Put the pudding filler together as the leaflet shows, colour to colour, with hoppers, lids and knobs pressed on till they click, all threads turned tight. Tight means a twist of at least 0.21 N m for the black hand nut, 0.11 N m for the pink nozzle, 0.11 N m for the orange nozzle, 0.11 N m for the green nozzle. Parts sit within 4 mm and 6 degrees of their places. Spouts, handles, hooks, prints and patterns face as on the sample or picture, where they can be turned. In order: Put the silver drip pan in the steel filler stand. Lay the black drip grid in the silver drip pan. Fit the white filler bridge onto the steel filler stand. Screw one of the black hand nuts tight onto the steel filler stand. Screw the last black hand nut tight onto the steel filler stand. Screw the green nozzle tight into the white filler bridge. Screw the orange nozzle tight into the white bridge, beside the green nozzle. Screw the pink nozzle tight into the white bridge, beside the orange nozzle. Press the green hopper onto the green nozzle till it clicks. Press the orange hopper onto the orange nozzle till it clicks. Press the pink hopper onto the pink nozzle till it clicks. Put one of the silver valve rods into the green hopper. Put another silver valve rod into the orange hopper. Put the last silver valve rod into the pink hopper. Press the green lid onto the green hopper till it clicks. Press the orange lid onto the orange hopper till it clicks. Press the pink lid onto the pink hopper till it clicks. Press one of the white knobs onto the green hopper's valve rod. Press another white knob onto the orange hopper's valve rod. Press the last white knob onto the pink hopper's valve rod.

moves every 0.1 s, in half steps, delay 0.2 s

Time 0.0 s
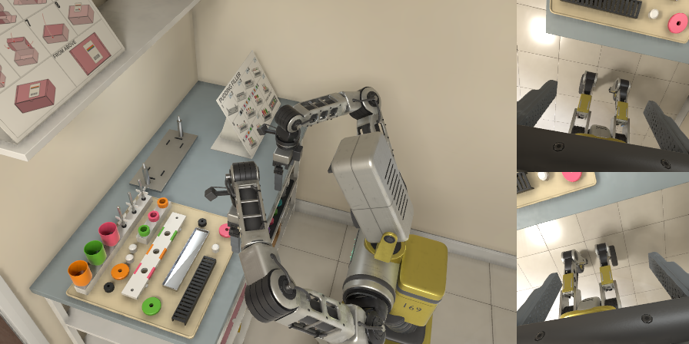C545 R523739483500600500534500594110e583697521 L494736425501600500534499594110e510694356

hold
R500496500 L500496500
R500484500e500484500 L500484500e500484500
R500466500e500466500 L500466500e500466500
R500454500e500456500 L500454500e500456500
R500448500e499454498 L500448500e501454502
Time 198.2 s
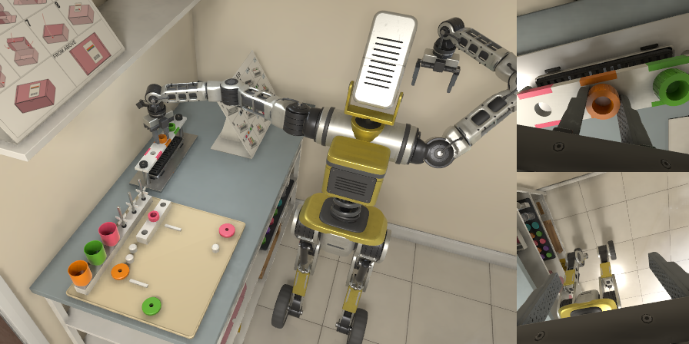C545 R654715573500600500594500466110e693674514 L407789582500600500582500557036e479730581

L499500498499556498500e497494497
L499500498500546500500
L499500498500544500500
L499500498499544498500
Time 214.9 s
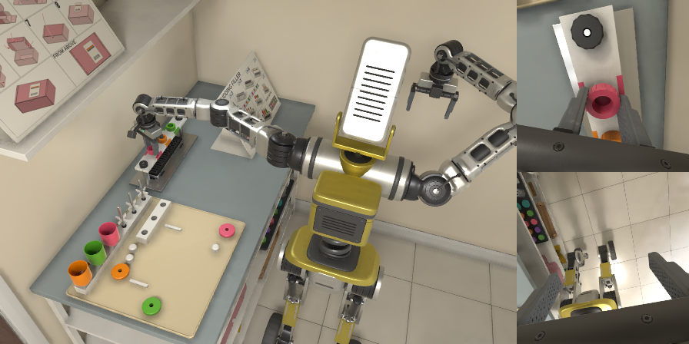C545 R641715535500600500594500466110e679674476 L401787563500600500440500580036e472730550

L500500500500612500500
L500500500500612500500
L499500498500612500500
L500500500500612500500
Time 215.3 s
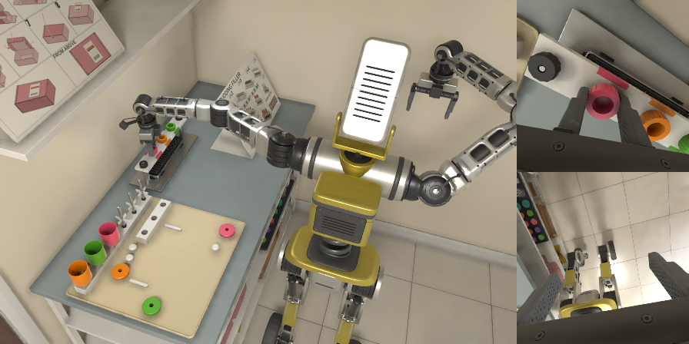C545 R641715535500600500594500466110e679674476 L401787563500600500519500598036e472731550

L500500500500612500500
L500500500500610500500e498498501
L500500500500610500500
L500500500500612500500
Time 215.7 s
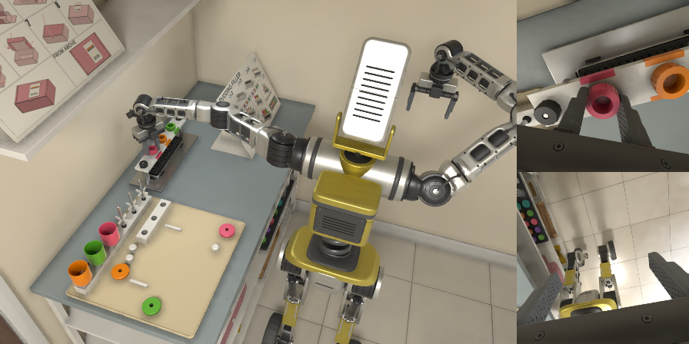C545 R641715535500600500594500466110e679674476 L401787563500600500580500560036e472732550

L500500500500612500500
L500500500499612498500
L500500500499612498500
L500500500500610500500e500500500
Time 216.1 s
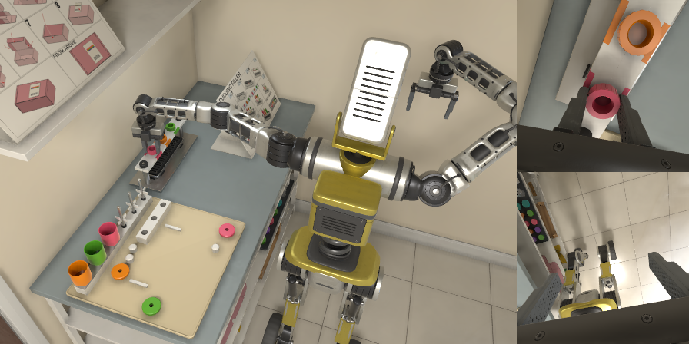C545 R641715535500600500594500466110e679674476 L401788563500600500596500470036e472733549

L500500500500610500500
L500500500500612500500
L500500500500604500500
L500500500500564500500
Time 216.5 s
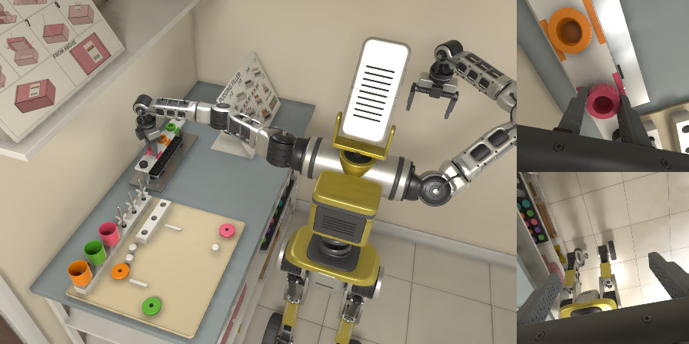C545 R641715535500600500594500466110e679674476 L401788563500600500551500414036e472734549

L500500500500524500500
hold
hold
L500500500500500500512
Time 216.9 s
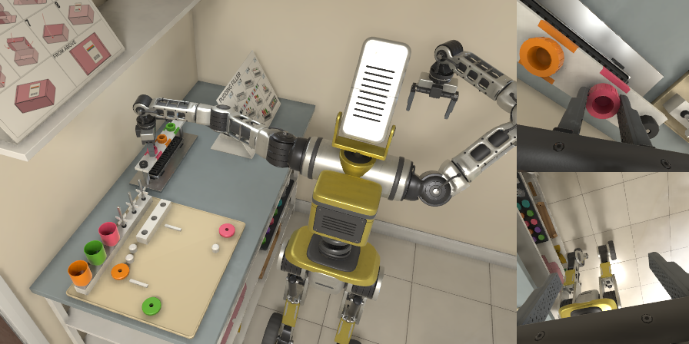C545 R641715535500600500594500466110e679674476 L401788563500600500514500401036e472735549

L500500500500496500500
L502500499500456500500
L502500499500412500500e502490506
L500500500500394500500
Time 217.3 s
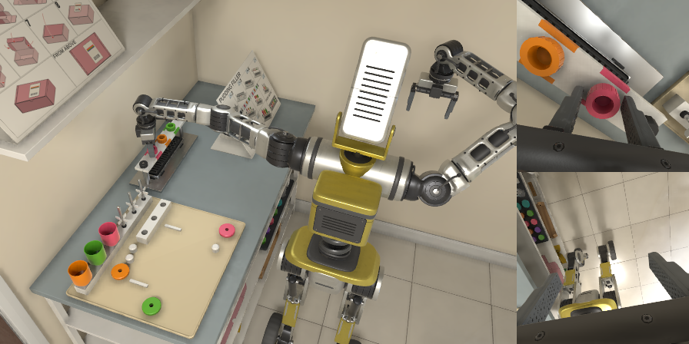C545 R641715535500600500594500466110e679674476 L401788562500600500527500404048e472735549

L500500500500390500500
L499500498500388500500
L500500500500388500500
L500500500500388500500
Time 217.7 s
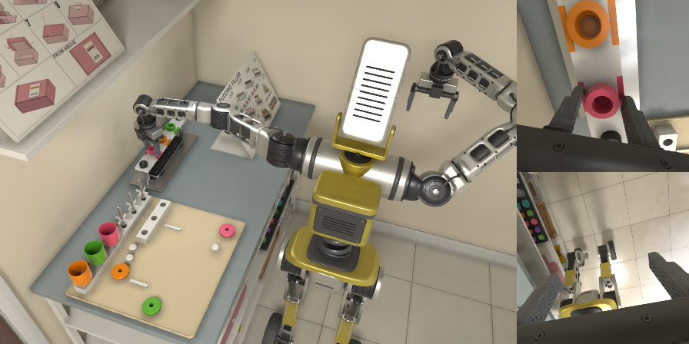C545 R641715535500600500594500466110e679674476 L401788562500600500583500445048e472733549

L500500500499390498500e495490498
L500500500499390498500
L500500500500388500500
L500500500500388500500
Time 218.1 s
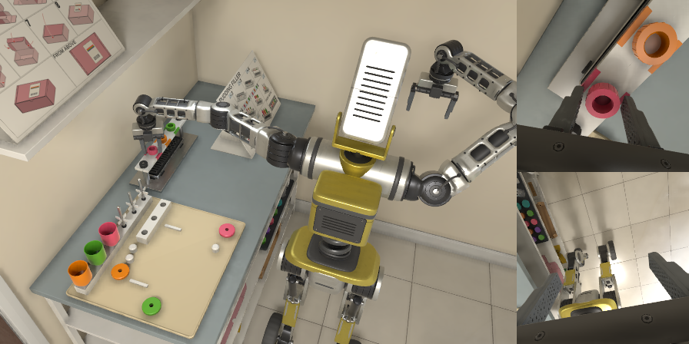C545 R641715535500600500594500466110e679674476 L401788562500600500597500525048e472732549

L500500500500390500500
L500500500500390500500e499488503
L500500500500388500500
L500500500500388500500
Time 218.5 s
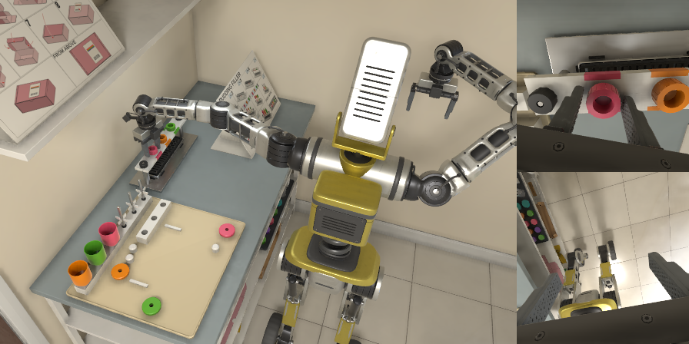C545 R641715535500600500594500466110e679674476 L401788562500600500546500589048e472732549

L500500500498388501500
L500500500498388501500
L500500500500390500500
L500500500500390500500
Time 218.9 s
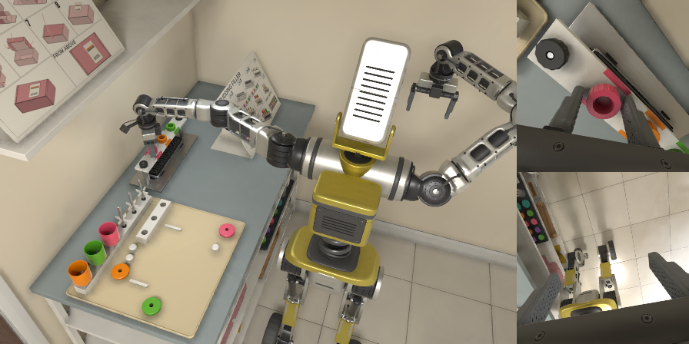C545 R641715535500600500594500466110e679674476 L401788562500600500455500589048e472731550

L500500500500388500500e500494500
L500500500500388500500
L500500500501396502460
L498500501501434502460
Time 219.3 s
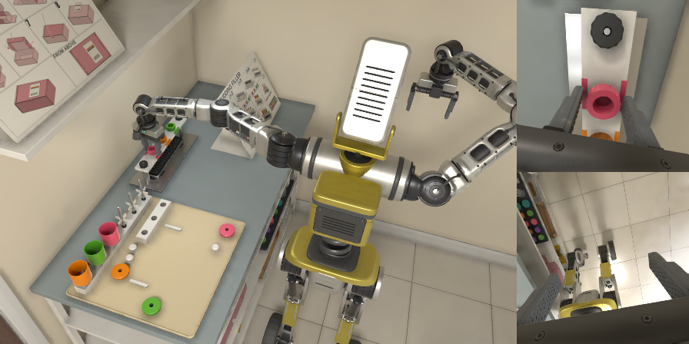C545 R640715535500600500594500466110e679674476 L401788562500600500407500536048e472730550

L500500500500482500490
L500500500500540500490
L500500500500588500490e498496501
L500500500500608500500
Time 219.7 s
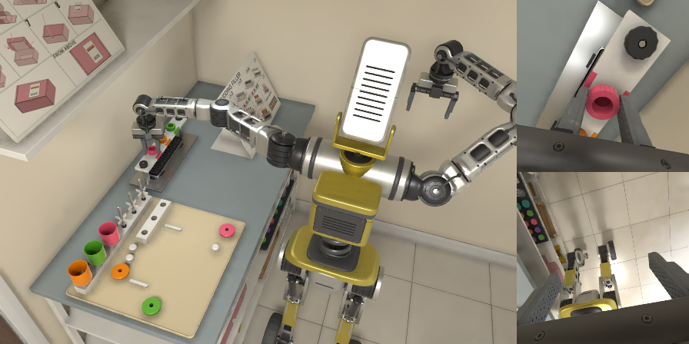C545 R641715535500600500594500466110e679674476 L401788562500600500400500503036e472730550

L501500502500610500500
L500500500500612500500
L502500499500612500500
L502500499500612500500
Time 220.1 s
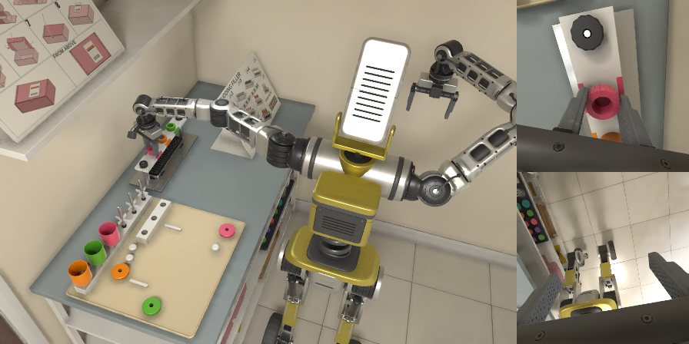C545 R640715535500600500594500466110e679674476 L401788562500600500432500573036e472730550

L502500499500610500500e501500502
L502500499500610500500
L502500499499612498500
L502500499499612498500
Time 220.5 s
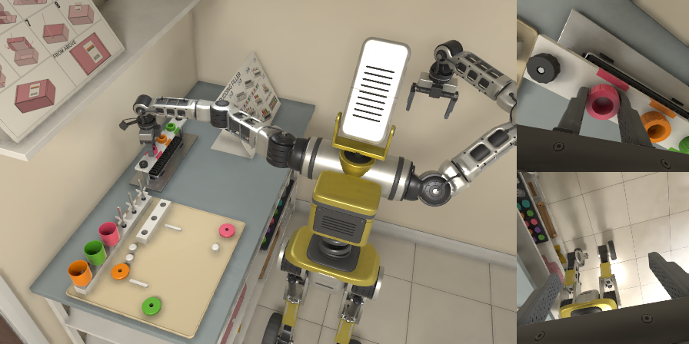C545 R640715535500600500594500466110e679674476 L401788563500600500509500600036e472731550

L502500499500612500500e501498502
L501500497500612500500
L501500497499610498500
L501500497499610498500
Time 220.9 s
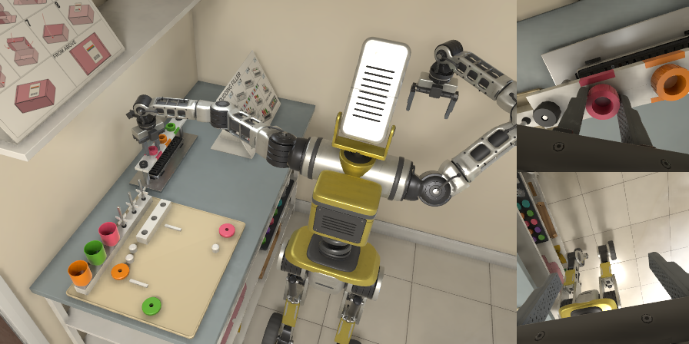C545 R640715535500600500594500466110e679674476 L401788563500600500580500560036e472732550

L501500497500612500500
L501500497500612500500
L501500497499610498500e501500497
L499500498500610500500
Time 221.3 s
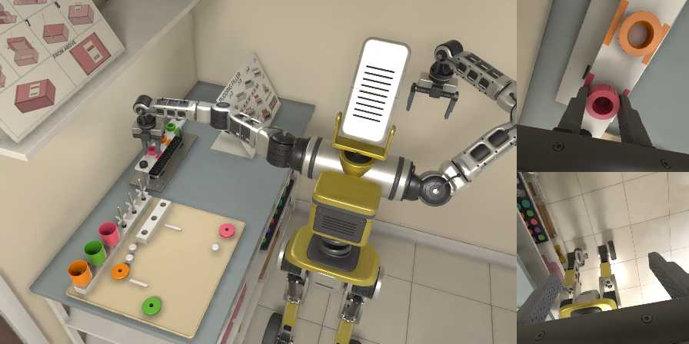C545 R641715535500600500594500466110e679674476 L401788563500600500596500470036e472733549

L499500498500612500500
L499500498500612500500
L499500498500604500511
L499500498498566501500
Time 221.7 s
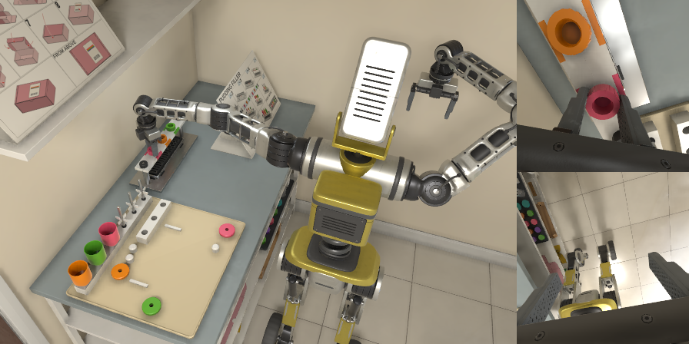C545 R641715535500600500594500466110e679674476 L401788563500600500551500414036e472734549

L499500498500520500500
L501502502500460500500e499492503
L500500500500412500500
L500500500500392500500
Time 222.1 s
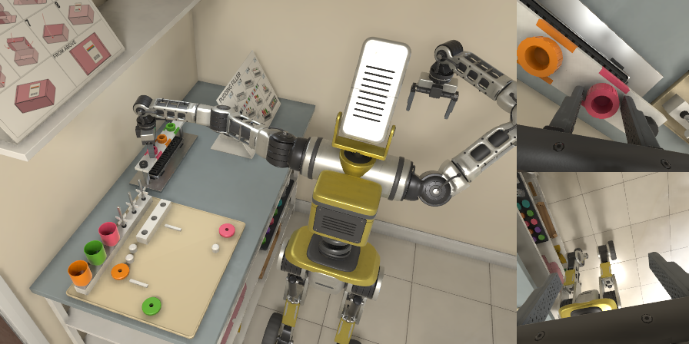C545 R641715535500600500594500466110e679674476 L401788562500600500527500404047e472735549

L500500500500390500500
L500500500500390500500
L500500500500388500500e501492502
L500500500500388500500
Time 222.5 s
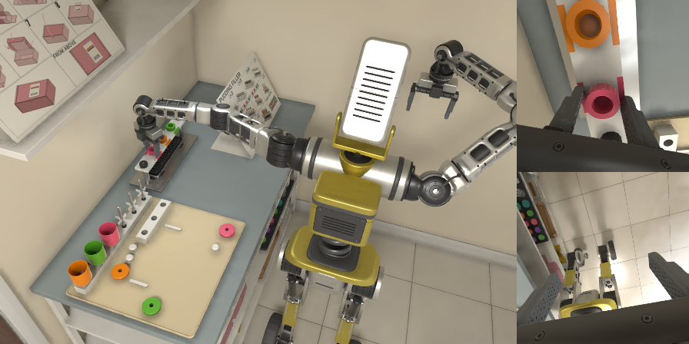C545 R641715535500600500594500466110e679674476 L401788562500600500583500445047e472734549

L500500500500388500500
L500500500500388500500
L500500500500390500500e501490502
L501500502500390500500
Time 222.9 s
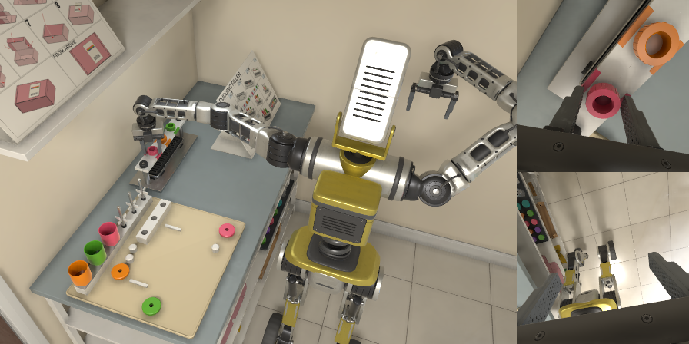C545 R641715535500600500594500466110e679674476 L401788562500600500597500526047e472733549

L500500500500388500500
L500500500500388500500
L500500500500390500500
L500500500500390500500
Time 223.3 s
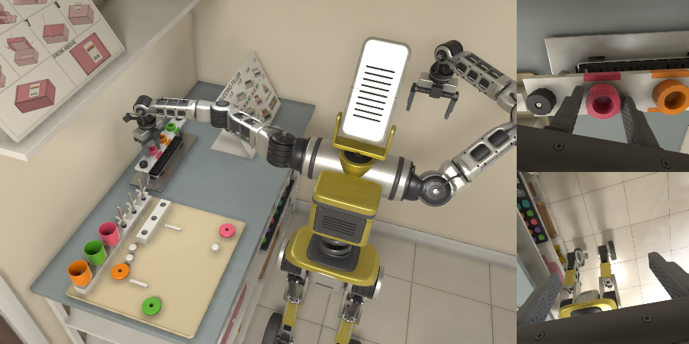C545 R641715535500600500594500466110e679674476 L401788562500600500546500589047e472731550

L500500500500388500500
L500500500500388500500e496490502
L500500500500390500500
L500500500500390500500
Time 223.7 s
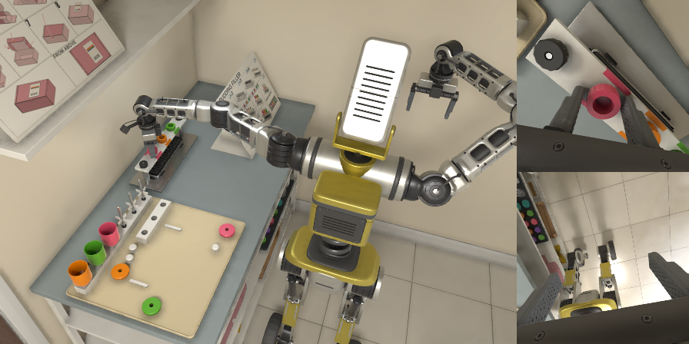C545 R641715535500600500594500466110e679674476 L401788562500600500455500589047e472731550

L500500500500396500460
L500500500500432500460
L500500500500472500463
hold
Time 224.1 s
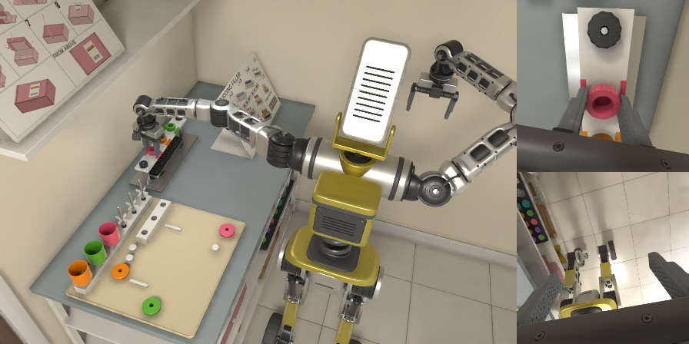C545 R640715535500600500594500466110e679674476 L401788563500600500408500539036e472730550

hold
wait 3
L500500500500548500500
L499500498500594500500e500496500
L499500498500610500500
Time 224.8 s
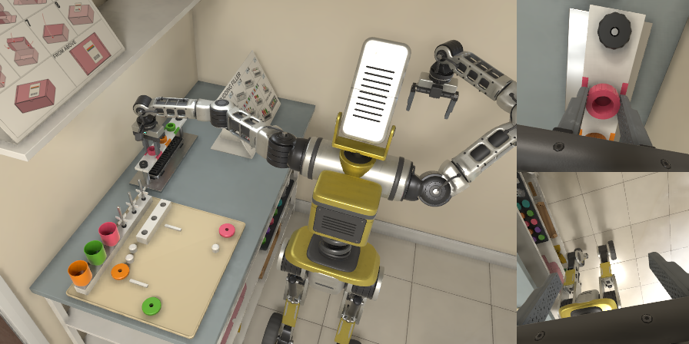C545 R641715535500600500594500466110e679674476 L401788563500600500407500537036e472730550

L500500500500610500500
L500500500500610500500
L500500500500610500500
L500500500500612500500
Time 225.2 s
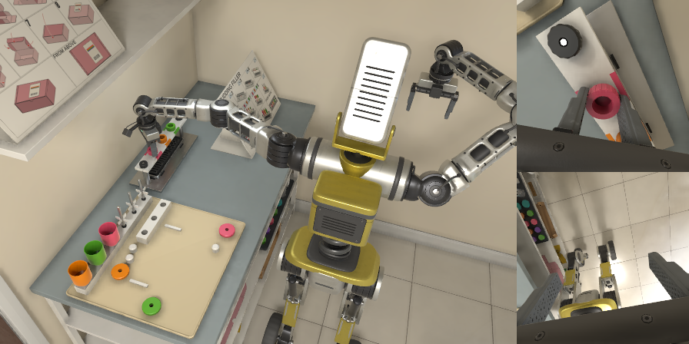C545 R641715535500600500594500466110e679674476 L401788563500600500468500595036e472731550

L500500500500612500500e500500500
L500500500500612500500
L500500500500612500500
L500500500500612500500
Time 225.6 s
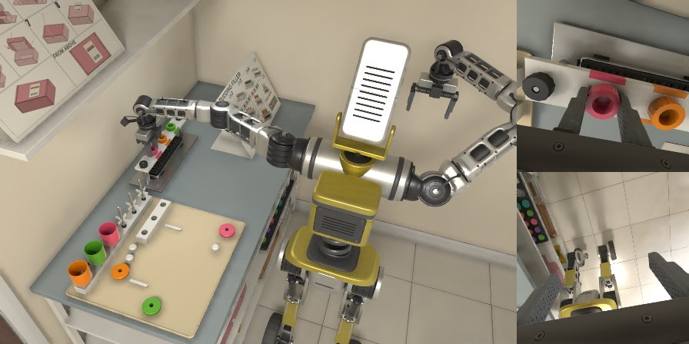C545 R641715535500600500594500466110e679674476 L401789563500600500549500587036e472732550

L500500500500610500500
L500500500500610500500e500500500
L500500500500612500500
L500500500500612500500
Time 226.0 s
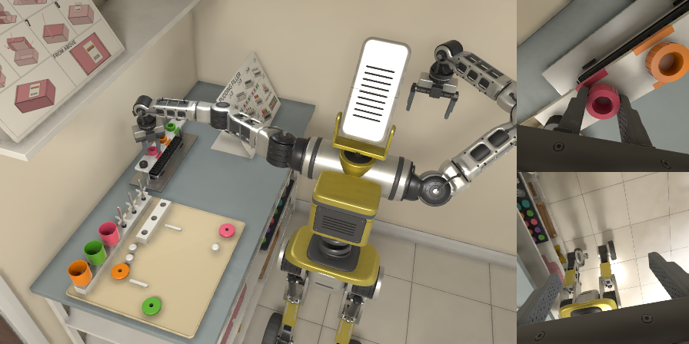C545 R641715535500600500594500466110e679674476 L401789563500600500595500532036e472733549

L500500500500612500500
L500500500500612500500e500500500
L500500500500610500500
L500500500500610500500
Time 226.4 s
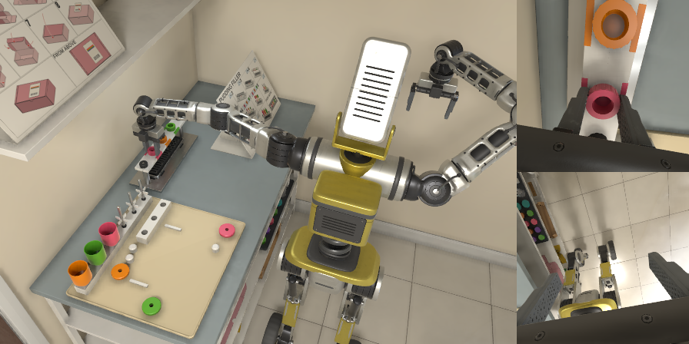C545 R641715535500600500594500466110e679674476 L401789563500600500582500442036e472734549

L500500500500604500512
L500500500500568500500
L499500498500520500500
L499500498500460500500
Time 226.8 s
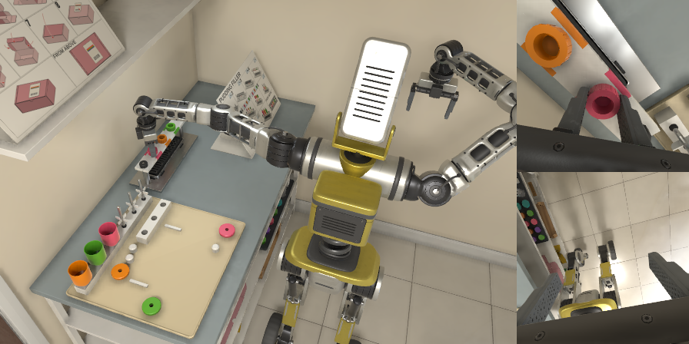C545 R641715535500600500594500466110e679674476 L401789563500600500525500403047e472735549

L500500500500412500500
L500500500500392500500e502488504
L500500500500388500500
L500500500500388500500
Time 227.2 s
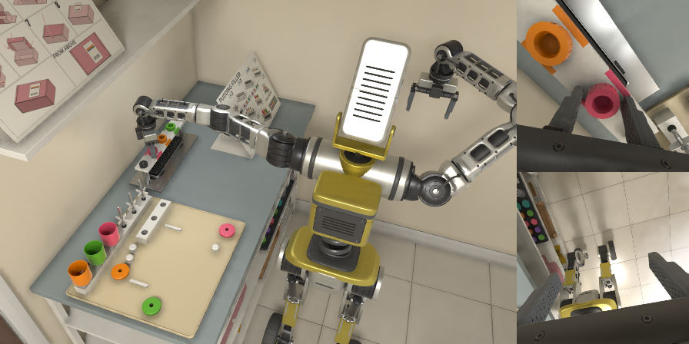C545 R641715535500600500594500466110e679674476 L401789562500600500554500416048e472734549

L500500500500390500500
L500500500500390500500
L500500500499388498500
L501500502499388498500
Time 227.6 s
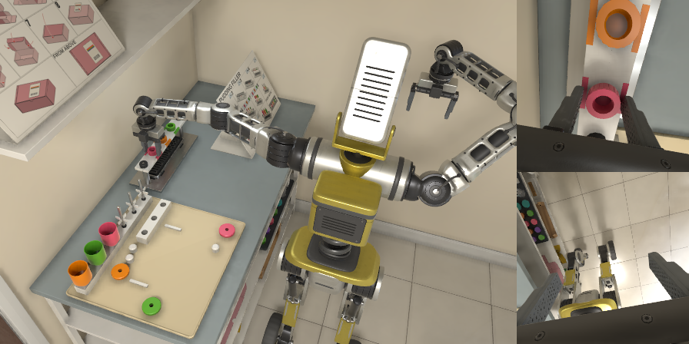C545 R641715535500600500594500466110e679674476 L401789562500600500599500483048e472733549

L500500500500388500500e501492502
L500500500500390500500
L500500500500390500500
L500500500500388500500
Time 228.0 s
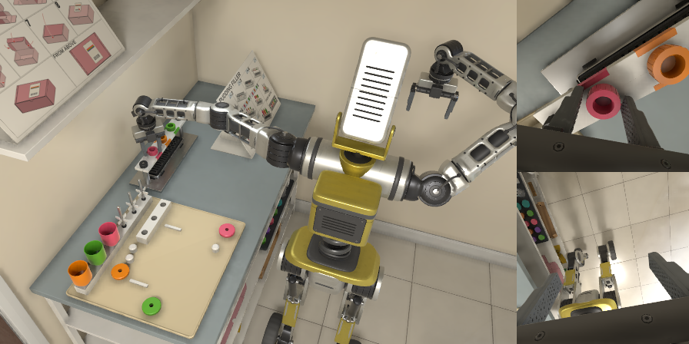C545 R640715535500600500594500466110e679674476 L401789562500600500584500554048e472732549

L500500500500388500500
L500500500500388500500e501490502
L500500500500388500500
L500500500500390500500
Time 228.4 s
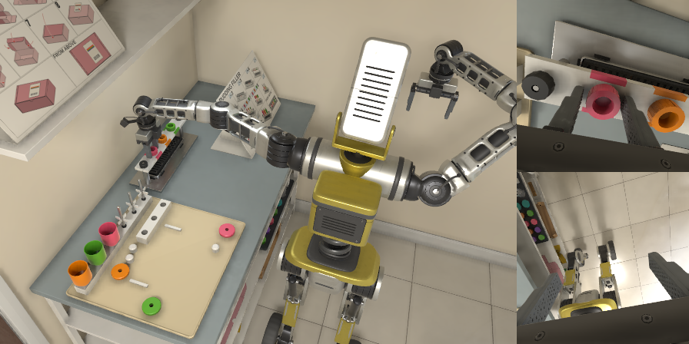C545 R641715535500600500594500466110e679674476 L401789562500600500506500600048e472731549

L500500500498390501500
L500500500500388500500
L500500500500396500460
L500500500500434500460
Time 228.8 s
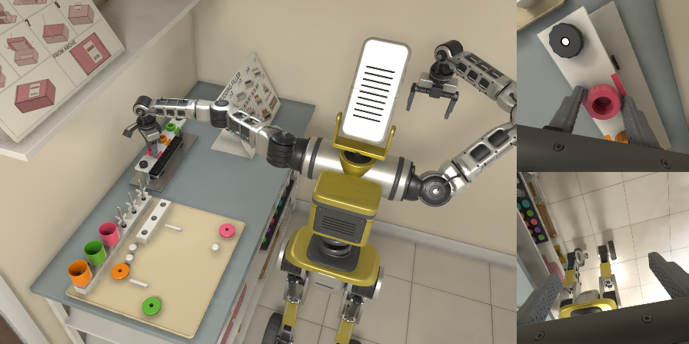C545 R641715535500600500594500466110e679674476 L401789562500600500438500578048e472731550

L500500500500474500460
L500500500500494500490
L500500500500500500490
L500500500500500500490
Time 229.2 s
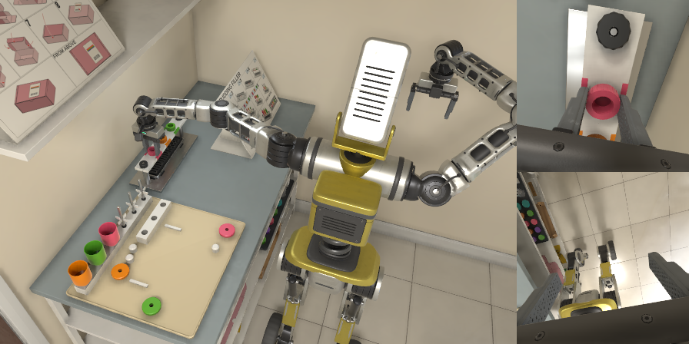C545 R641715535500600500594500466110e679674476 L401789563500600500407500537036e472731549

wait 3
L500500500500542500500e503494501
L500500500500586500500
L500500500500602500500
L500500500500602500500
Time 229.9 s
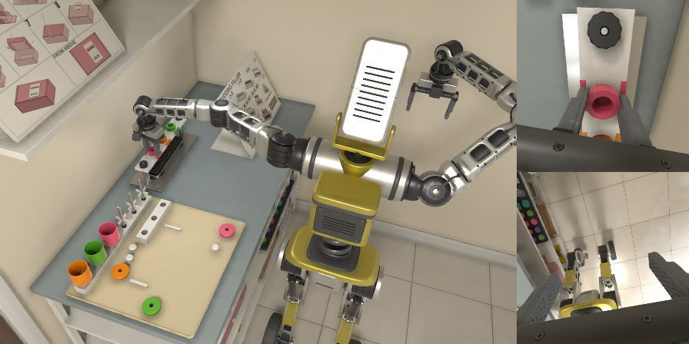C545 R641715535500600500594500466110e679674476 L401789563500600500417500556036e472730550

L500500500500602500500
L500500500500602500500e503496501
L500500500500602500500
L500500500500602500500
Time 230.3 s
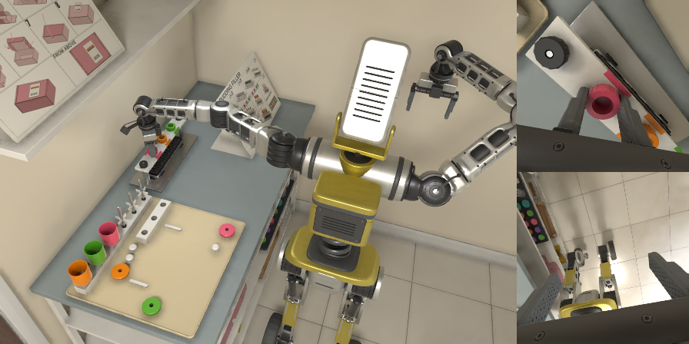C545 R641715535500600500594500466110e679674476 L401789563500600500480500598036e472731549

L500500500500602500500
L500500500500602500500
L500500500500602500500
L500500500500602500500
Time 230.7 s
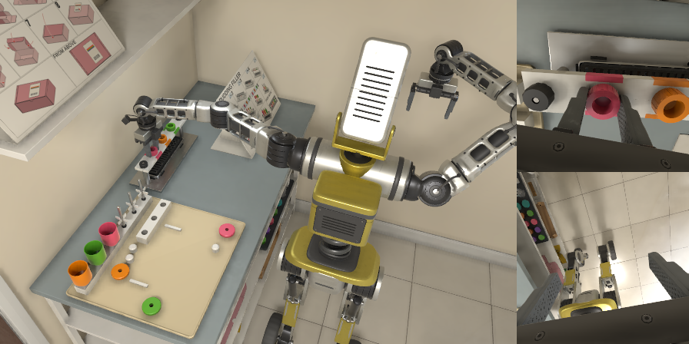C545 R641715535500600500594500466110e679674476 L401789563500600500561500579036e472732550

L500500500500602500500e500500500
L500500500500598500500
L500500500500578500500
L499500498500556500500
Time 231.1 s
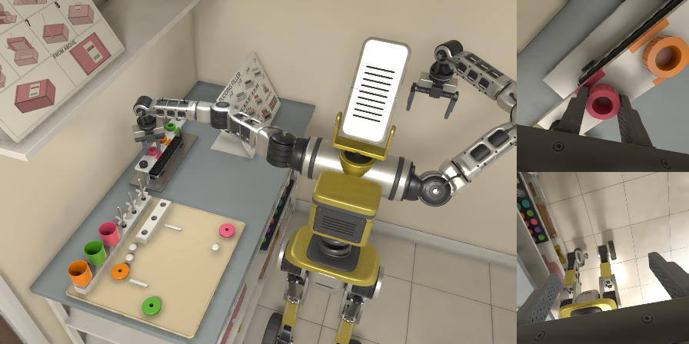C545 R641715535500600500594500466110e679674476 L401789563500600500599500516036e472733549

L499500498499546498500
L500500500499544498500
L500500500500544500500
L500500500500544500500
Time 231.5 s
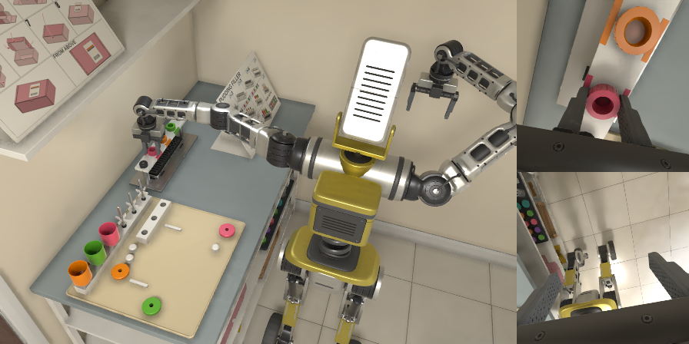C545 R641715535500600500594500466110e679674476 L401789563500600500598500481036e472733549

L499500498499544498500
L499500498500542500500
L499500498500532500500e501494502
L500500500500496500500
